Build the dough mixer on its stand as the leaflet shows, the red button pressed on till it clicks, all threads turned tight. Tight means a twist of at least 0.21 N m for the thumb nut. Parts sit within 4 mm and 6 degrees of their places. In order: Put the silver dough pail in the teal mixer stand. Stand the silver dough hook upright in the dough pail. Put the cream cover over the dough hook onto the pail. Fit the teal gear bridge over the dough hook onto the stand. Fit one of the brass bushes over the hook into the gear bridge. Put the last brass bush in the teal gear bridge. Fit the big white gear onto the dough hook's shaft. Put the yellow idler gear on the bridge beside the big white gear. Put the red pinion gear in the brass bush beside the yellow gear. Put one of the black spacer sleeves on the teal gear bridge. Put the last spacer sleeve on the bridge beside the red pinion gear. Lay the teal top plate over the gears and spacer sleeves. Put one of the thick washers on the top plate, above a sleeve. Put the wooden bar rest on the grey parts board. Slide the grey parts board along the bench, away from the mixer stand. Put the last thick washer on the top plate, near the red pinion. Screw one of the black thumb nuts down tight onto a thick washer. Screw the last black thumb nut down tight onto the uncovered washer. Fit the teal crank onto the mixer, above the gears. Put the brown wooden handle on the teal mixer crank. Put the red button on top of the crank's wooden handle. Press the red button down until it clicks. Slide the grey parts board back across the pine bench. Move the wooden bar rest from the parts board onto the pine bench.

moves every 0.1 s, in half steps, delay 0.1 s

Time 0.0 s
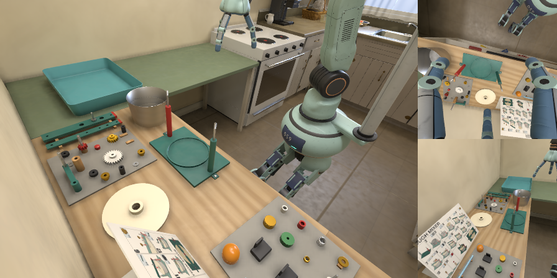C540 R521554445500600500545500411142t500418647i571541647m429541647e606500457

hold
R500494500
R500478500e500480500
R500462500e500460500
R496450498e502448500
R496448498500500500500e500448500
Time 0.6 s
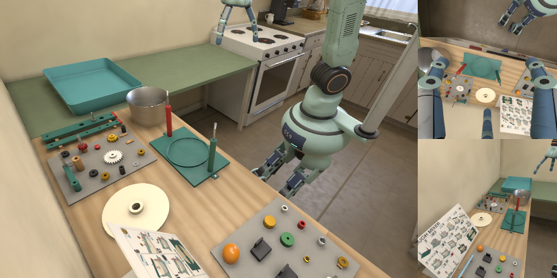C540 R521546445500600500545500411142t500418647i571541647m429541647e606493457

R500452500e502448502
R502464502e502448502
R500482500e502454502
R500498500
R502504500
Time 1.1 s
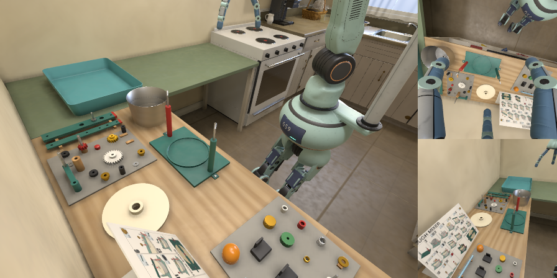C540 R520537445500600500545500411142t500418647i571541647m429541647e606482458

hold
R504494502
R498498500500500500500
B502501503
B508507514
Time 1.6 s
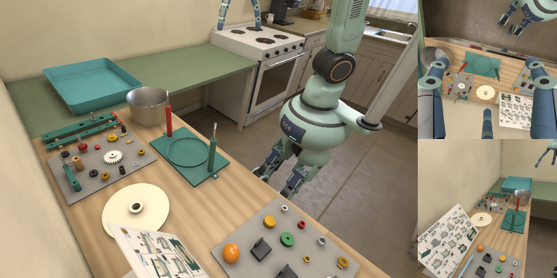C540 R521538445500600500545500411142t500418647i571541647m429541647e606481457

B518515531
B526524547
B532529557
B534530559
B531528556
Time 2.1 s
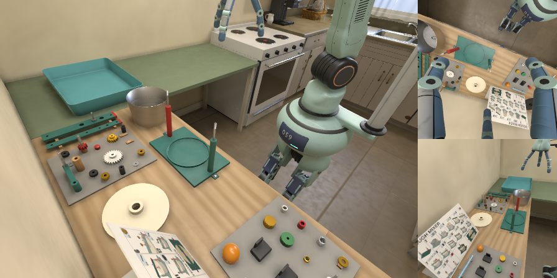C540 R519538414500600500558500419142t500418647i571541647m429541647e602481442

B525524547
B518516532
B508507514
hold
hold
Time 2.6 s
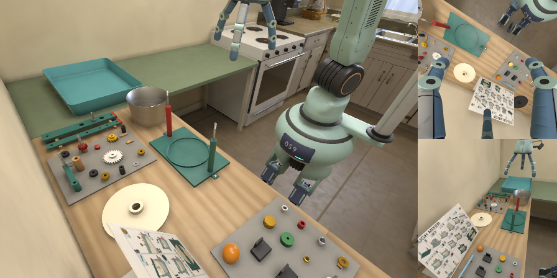C540 R521538387500600500568500427142t500418647i571541647m429541647e600481423

hold
hold
hold
hold
hold
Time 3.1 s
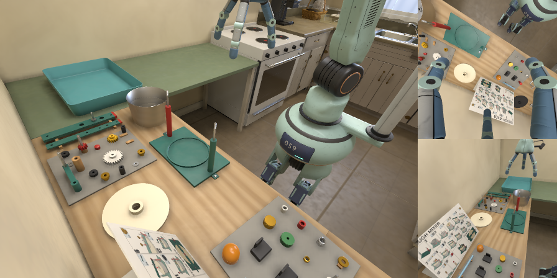C540 R521538389500600500568500427142t500418647i571541647m429541647e600481424

hold
hold
R500484500t500504500i496498500m504498500
R498466502t500512500i490494500m510494500
R492448514500508500500i490494500m510494500
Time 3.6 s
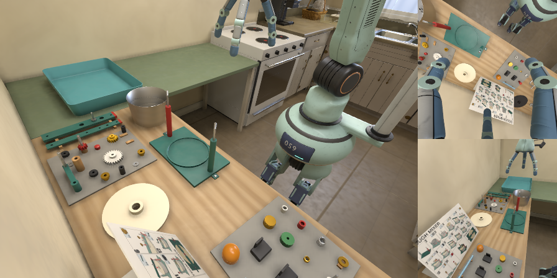C540 R521536389500600500568500427142t500420647i569540647m431540647e600481424

R482444530498516502500t500510499i491495499m509495499
R462474560496532502500t500507500i491495500m509495500
R446512590496544502500t500506500i490495500m510495500
R438538600496544504500t500505500i490494500m510494500
R438552598496542504500t500506500i490494500m510494500
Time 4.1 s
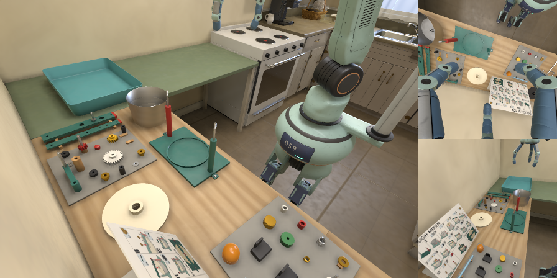C540 R512530404498600497546498411109t500435647i553531647m447531647e597482425

R442560596498538502500t500507500i490494500m510494500
R442562594498534502500t500508500i490494500m510494500
R442566594498532502500t500508500i490494500m510494500
R442568594498532502500t500509500i490494500m510494500
R444568592496532502500t500509500i490494500m510494500
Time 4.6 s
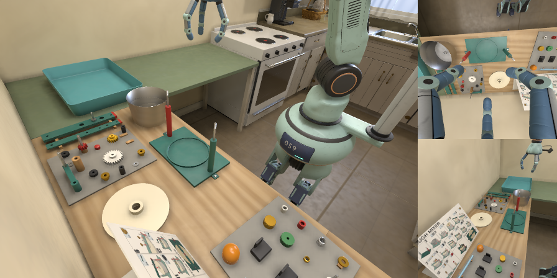C540 R496547430495600494514495401079t500446647i539522647m461522647e586485430

R444570590496530502500t500509500i489494500m511494500
R444570590498530502500t500512500i489494500m511494500
R444570590498530502500t500512500i495497500m505497500
R444572588496530502500t500512500i495497500m505497500
R446574588496530502500t500512500i497498500m503498500
